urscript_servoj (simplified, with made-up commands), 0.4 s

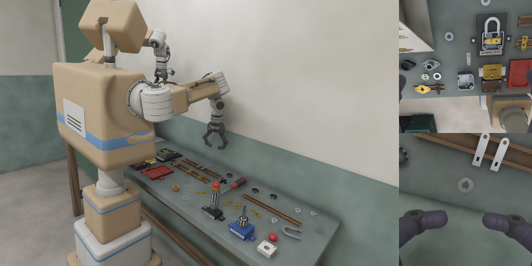R joints 101 -1 -119 55 -68 22 44, 501 -125 107, 6 2 -100, -26 97 0, 33, tips 0 -25 130, 0 24 131. L joints 136 17 -115 88 -84 43 -117, 400 206 326, 0 0 -100, 0 -100 0, 126, tips 0 75 146, 0 -74 147. Torso joints 551. Base. Camera -397 -853 569, 69 65 -32, 70 -71 7
right: servoj([1.7617, -0.0226, -2.0742, 0.9599, -1.1910, 0.3901, 0.7674])
right: rq_move(188)
right: set_thumb([0.000, -0.025, 0.130])
right: set_index([0.000, 0.024, 0.131])
left: servoj([2.3774, 0.3027, -2.0048, 1.5301, -1.4686, 0.7527, -2.0452])
left: rq_move(0)
left: set_thumb([0.000, 0.075, 0.146])
left: set_index([0.000, -0.074, 0.147])
set_torso([0.551])
set_base([0.000, 0.000, 0.0000])

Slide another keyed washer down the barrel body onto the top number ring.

right: servoj([1.6270, -0.0565, -2.1188, 0.8662, -1.1036, 0.3359, 0.7476])
right: rq_move(186)
right: set_index([0.000, 0.025, 0.130])
left: servoj([2.3779, 0.3033, -2.0041, 1.5315, -1.4688, 0.7527, -2.0443])
set_base([0.000, 0.000, 0.0001])
